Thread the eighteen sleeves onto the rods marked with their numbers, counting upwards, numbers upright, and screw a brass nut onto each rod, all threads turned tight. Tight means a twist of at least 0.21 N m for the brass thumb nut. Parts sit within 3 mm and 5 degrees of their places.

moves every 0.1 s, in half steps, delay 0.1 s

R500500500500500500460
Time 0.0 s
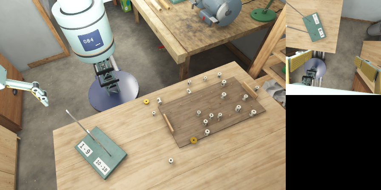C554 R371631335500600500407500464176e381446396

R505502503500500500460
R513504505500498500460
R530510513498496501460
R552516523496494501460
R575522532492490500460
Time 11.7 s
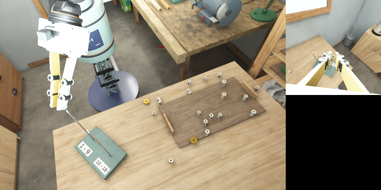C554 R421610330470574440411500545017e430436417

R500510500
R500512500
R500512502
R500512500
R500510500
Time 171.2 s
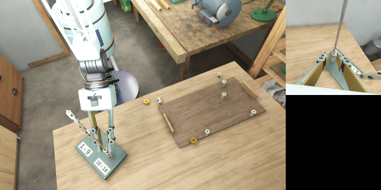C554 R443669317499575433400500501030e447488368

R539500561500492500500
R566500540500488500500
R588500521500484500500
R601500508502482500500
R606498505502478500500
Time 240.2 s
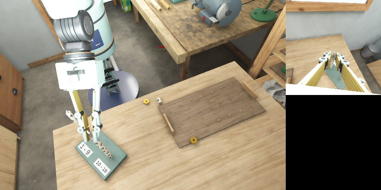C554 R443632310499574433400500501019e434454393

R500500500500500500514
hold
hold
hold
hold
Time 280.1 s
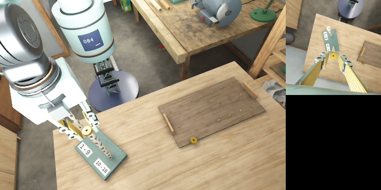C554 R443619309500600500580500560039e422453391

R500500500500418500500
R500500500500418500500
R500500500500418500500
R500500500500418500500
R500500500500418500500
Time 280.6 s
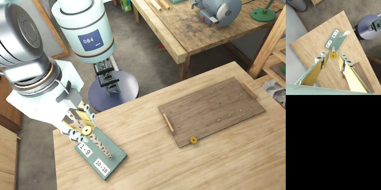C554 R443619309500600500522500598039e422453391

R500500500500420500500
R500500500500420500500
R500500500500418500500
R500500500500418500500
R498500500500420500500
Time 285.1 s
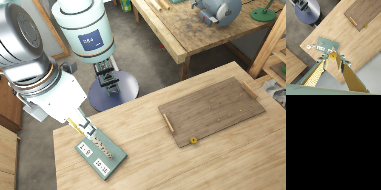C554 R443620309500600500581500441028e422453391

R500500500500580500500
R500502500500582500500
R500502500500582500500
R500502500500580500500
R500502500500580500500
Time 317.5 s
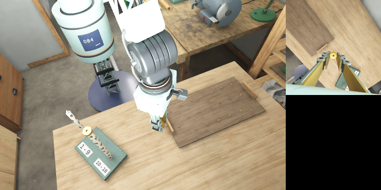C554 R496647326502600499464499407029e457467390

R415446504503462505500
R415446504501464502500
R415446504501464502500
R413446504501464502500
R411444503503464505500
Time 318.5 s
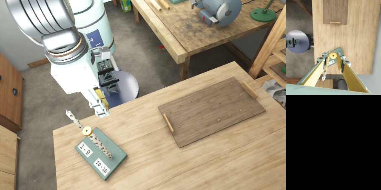C554 R449617329502600499530498404029e423442404

R406456506501478504500
R413470504501484504500
R423484502503490505500
R446502502
R471514501
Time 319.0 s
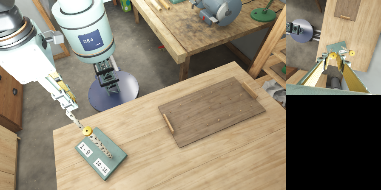C554 R426609330502600500544499410029e411437409

R488516499
R496510499
hold
hold
hold
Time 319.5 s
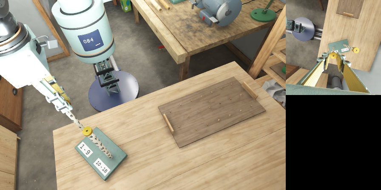C554 R423611330500600500544500410029e411438407

hold
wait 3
R498502500
R496504499
R495508497
R493508496
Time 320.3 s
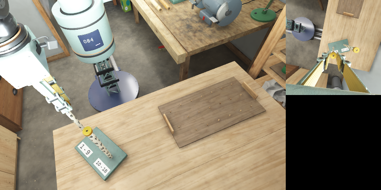C554 R423612330500600500544500410029e411439407

R493508496
R494506499
R495506497498500500500
R495508497
R495508497
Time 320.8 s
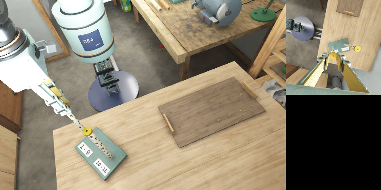C554 R421614329500600500544500410029e410440405

R497508497
R498508500
R500510500
R500510500
R500510500
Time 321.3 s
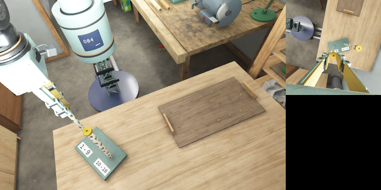C554 R420617329500600500544500410029e410441403

R500510500
R500510500
R500506500
R500500500
hold
hold
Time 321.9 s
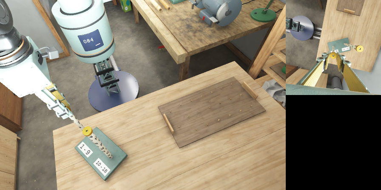C554 R420619329500600500544500410029e410442402

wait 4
R500502500
hold
hold
R500502500500534500500
R500502500500568500500
R500502500500580500500
R500502500500580500500
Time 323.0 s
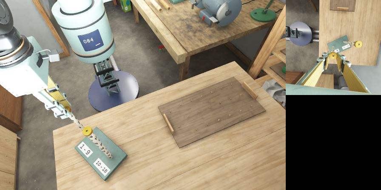C554 R420619329500600500513500401029e410442402

R500502500500582500500
R500502500500582500500
R500502498500580500500
R500502498500580500500
R500502498500582498500
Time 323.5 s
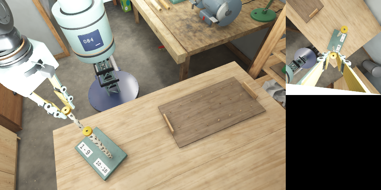C554 R420619329500600500447500415029e410442402

R500502500500582498500
R500502498500580500500
R500502498500580500500
R500502498500582500500
R500502498498582500500
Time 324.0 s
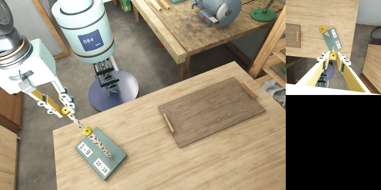C554 R420619329500600500401500483029e410442402

R500502498500580500500
R499502498500580500500
R499502498500580500500
R498502500498580500500
R500502500498580500500
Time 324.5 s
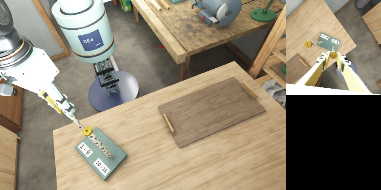C554 R421619329500600500417500556029e410442402

R500502498500582500500
R499502498500580500500
R498502500500580500500
R498502500500580500500
R498502500500580500500
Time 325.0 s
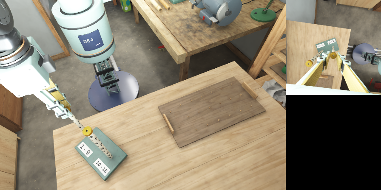C554 R421619329500600500479500598029e410442402

R498502500500580500500
R498502500500580500500
R498502500500580500500
R498502500500580500500
R500502500500580500500
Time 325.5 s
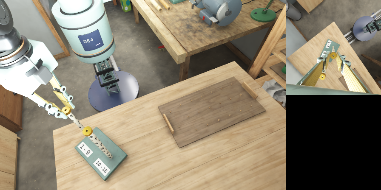C554 R421619329500600500546500589029e410442401

R500502500500580500500
R498502500500578500500
R498502500500554500500
hold
hold
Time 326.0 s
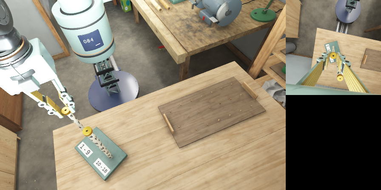C554 R421619329500600500593500538029e410442402

hold
R500500500500500500500
hold
hold
hold
R500500500500500500511
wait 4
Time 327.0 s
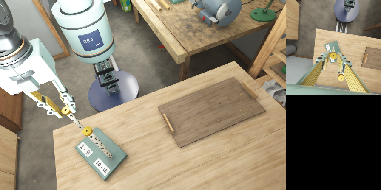C554 R421619329500600500593500538039e410442402

hold
R500500500500492500500
R500500500500462500500
R500502500500434500500
R498502500500422500500
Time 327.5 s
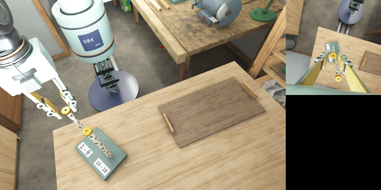C554 R421619329500600500579500561040e410442402

R498500500500420500500
R500500500500418500500
R502500500500418500500
R500500500500418500500
R500500500500418500500
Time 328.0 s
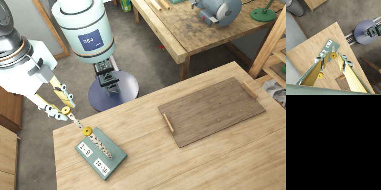C554 R420619329500600500514500599040e410442401

R500500500500418500500
R500500500500420500500
R500500500500420500500
R500500500500418500500
R500500500500418500500
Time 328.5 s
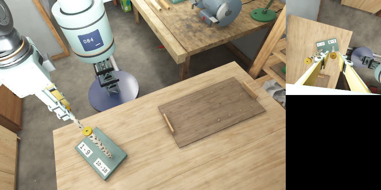C554 R420619329500600500447500585040e410442401

R500500500500418500500
R500500500500420500500
R500500500500420500500
R500500500500418500500
R500500500500418500500
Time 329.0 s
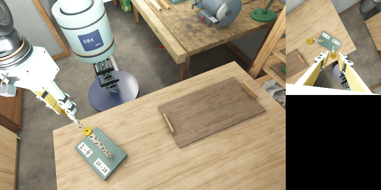C554 R420619329500600500403500523040e410442401

R500500500500418500500
R500500500500418500500
R500500500500420500500
R500500500500420500500
R500500500500418500500
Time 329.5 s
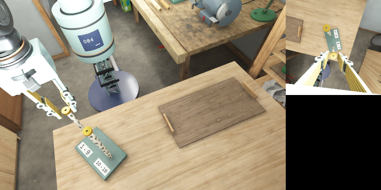C554 R420619329500600500419500441040e410442401

R500500500500418500500
R500500500500420500500
R500500500500420500500
R500500500500418500500
R500500500500418500500
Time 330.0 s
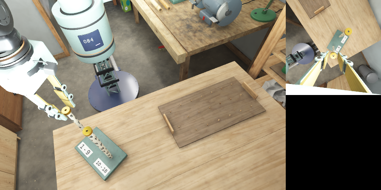C554 R420619329500600500484500401040e410442401

R500500500500418500500
R500500500500418500500
R500500500500420500500
R500500500500420500500
R500500500500418500500
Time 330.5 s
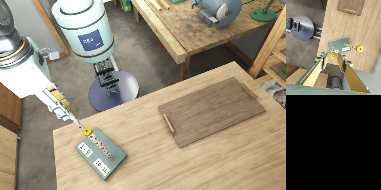C554 R420619329500600500551500414040e410442401

R500500500500418498500
R500500500500424498500
R498500500498454500500
R500500500
R500500500500498500500
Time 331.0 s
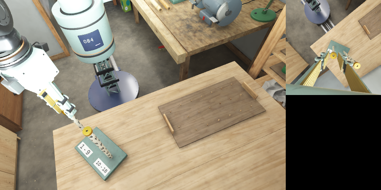C554 R420619329500600500591500458040e410442402

hold
hold
R500500500500502500460
hold
hold
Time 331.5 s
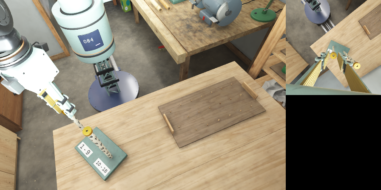C554 R420619329500600500591500458034e410442401

hold
R500498500500506500500
R500498500500534500500
R500500500500566500500
R500500500500580500500
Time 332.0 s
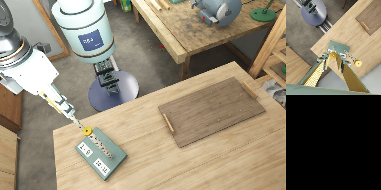C554 R420619329500600500577500436028e410442401

R500498500500582500500
R500498500500582500500
R500498500500580500500
R500500500500580500500
R500498500500582500500
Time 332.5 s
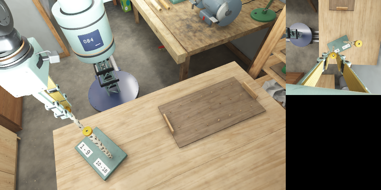C554 R420619329500600500518500402028e410442401

R500498500500582500500
R500498500500582500500
R500498498500582500500
R500498498500582500500
R500498498500582500500
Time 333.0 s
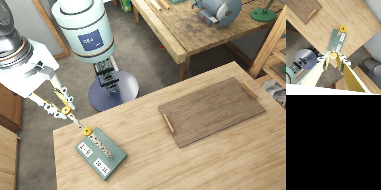C554 R420619329500600500444500417028e410442401

R500500498500582500500
R500500498500582500500
R500498498500580500500
R500498498500580500500
R500498498498582500500
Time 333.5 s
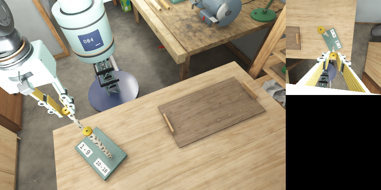C554 R420619329500600500402500481028e410442401

R499498498498582500500
R499498498500582500500
R499500498500582500500
R499500498500582500500
R499500498500582500500
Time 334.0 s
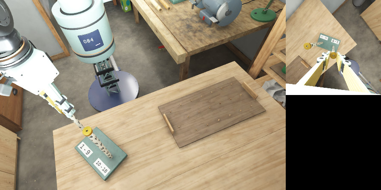C554 R421619329500600500422500562028e410442401

R499498498500580500500
R499498498500580502500
R498498500500582502500
R498498500500582500500
R498498500500582500500
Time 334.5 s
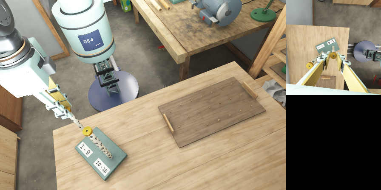C554 R421619329500600500488500599028e410442401

R498498500500582500500
R498498500500582502500
R498498500500582500500
R498498500500580500500
R498498500500580500500
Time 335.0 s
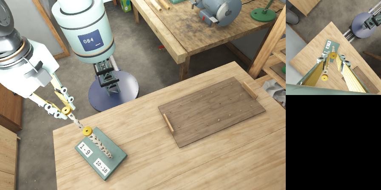C554 R421619329500600500555500584028e410442401

R498498500500582500500
R498498500500576500500
R498498500500548500500
hold
hold
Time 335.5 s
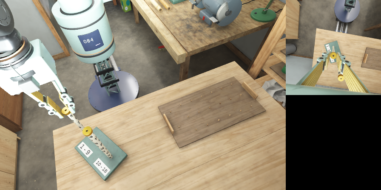C554 R421619329500600500593500538028e410442401

hold
R500498500500498500511
hold
hold
hold
R500502500500482500500
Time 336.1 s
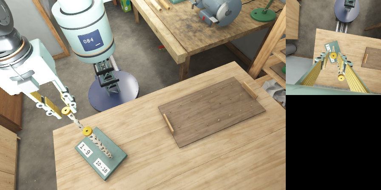C554 R420619329500600500592500538039e410442401

R500502500500448500500
R500500500500424500500
R500500502500418500500
R500500500500418500500
R500500500500418500500
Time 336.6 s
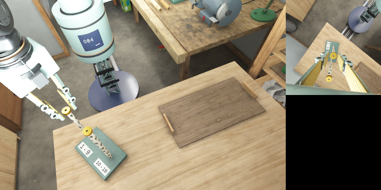C554 R420619329500600500557500582039e410442401

R500500500500420500500
R500500500500420500500
R500500500500418500500
R500500500500418500500
R500500500500418500500
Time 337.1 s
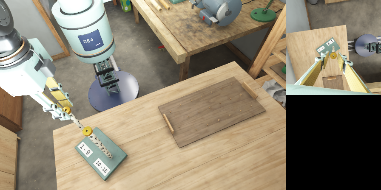C554 R420619329500600500475500597039e410442401

R500500500500420500500
R500500500500420500500
R500500500500418500500
R500500500500418500500
R500500500500418500500
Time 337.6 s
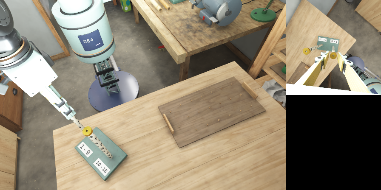C554 R420619329500600500419500558039e410442401

R500500500500420500500
R500500500500420500500
R500500500500418500500
R500500500500418500500
R500500500500418500500
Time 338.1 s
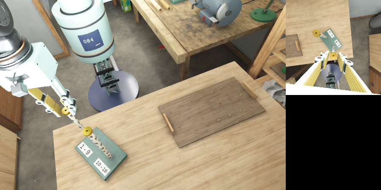C554 R420619329500600500401500484039e410442401

R500500500500420500500
R500500500498420500500
R500500500498418500500
R500500500500418500500
R500500500500418500500
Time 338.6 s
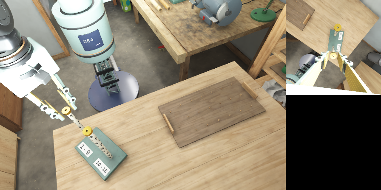C554 R420619329500600500441500419039e410442401

R500500500500418500500
R498498500500420500500
R500500500500420500500
R500500500500418500500
R500500500500418500500
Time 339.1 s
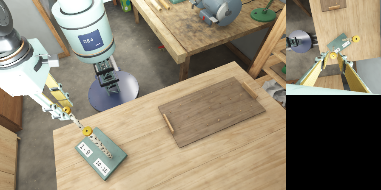C554 R420619329500600500514500401039e410442401

R500500500500420500500
R500500500500420500500
R500500500498418500500
R500500500498418500500
R500500500500418500500
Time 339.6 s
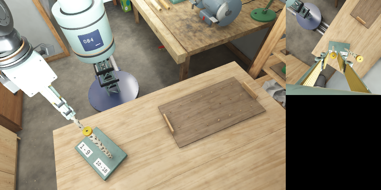C554 R420619329500600500584500446039e410442401

R500500500500426500500
R500500500500458500500
R500500500500488500500
hold
hold
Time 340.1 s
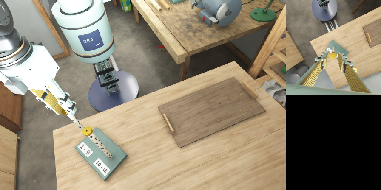C554 R420619329500600500598500478039e410442401

R500500500500500500461
hold
hold
hold
hold
hold
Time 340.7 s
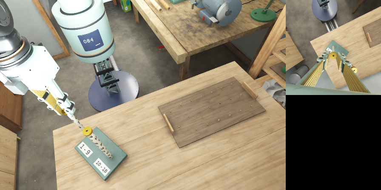C554 R420619329500600500598500478029e410442401

R500500500500508500500
R500500500500538500500
R500500500500568500500
R500500500500580500500
R500500500500582500500
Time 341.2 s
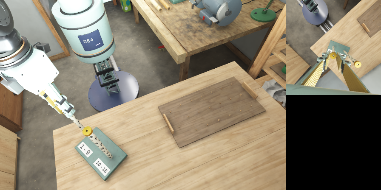C554 R420619329500600500580500440028e410442401

R500500500500582500500
R500500500500580500500
R500500500500580500500
R500500500500582500500
R500500500500582500500
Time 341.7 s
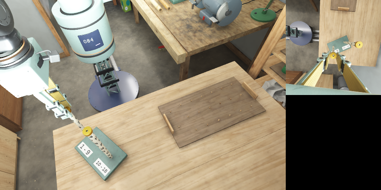C554 R420619329500600500514500401028e410442401

R500500500500582500500
R500500500500582500500
R500500498500582500500
R500500498500580500500
R500500498500580500500
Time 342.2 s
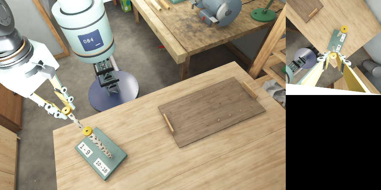C554 R420619329500600500447500415028e410442401

R500500498500582500500
R500500498500582498500
R500500498500582498500
R500500498500582500500
R500500498500580500500
